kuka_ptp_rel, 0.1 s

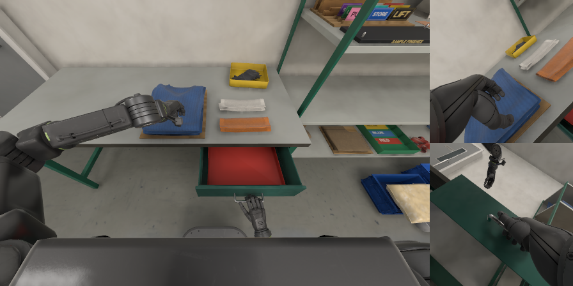R joints -15 39 -65 89 -118 -70 140, 281 -143 9, 83 21 -51, 50 12 86, 0, tips 54 80 67, 19 68 88, 4 70 93, -11 66 89, -27 58 77. L joints 71 54 -78 124 37 -67 70, 525 133 283, 19 -12 -98, -97 14 -20, 38, tips 13 -14 104, 18 -64 105, 3 -65 105, -11 -65 102, -23 -67 92. Torso joints 662. Base. Head 0 54. Camera 126 0 684, 58 0 -82, 0 -100 0

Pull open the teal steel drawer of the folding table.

R: PTP_REL {A1 -0.61, A2 -0.01, A3 -0.05, A4 -0.05, A5 -0.43, A6 -0.52, A7 0.00}
R: GRIP(0.5)
L: GRIP(38.3)
